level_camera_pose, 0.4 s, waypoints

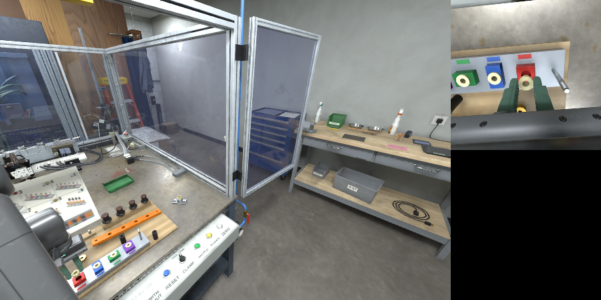R -518 623 353, 0 100 1, -67 1 -74, 22. Base. Camera 707, 0 42 91, 100 0 0
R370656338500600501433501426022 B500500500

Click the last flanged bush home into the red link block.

R370658338500600500433500426012
